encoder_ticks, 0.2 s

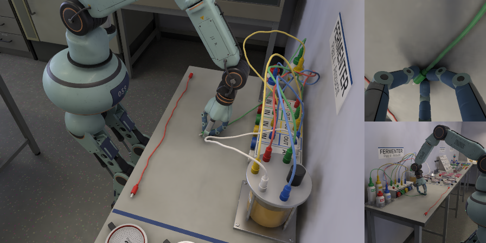R joints 9 48 91 -10 49 37, 461 -111 13, -26 -10 -96, 76 -63 -13, 16, tips 0 -19 147, 9 6 143, -16 9 147. Torso joints 289. Base. Camera 602 -827 756, -23 69 -69, 95 31 -1
2148,2599,3078,1939,2600,2472,16,0,-19,147,9,6,143,-16,9,147,289,0,0,2048

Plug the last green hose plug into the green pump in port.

2148,2613,3073,1937,2596,2474,18,0,-20,146,16,9,147,-11,6,147,288,0,0,2048
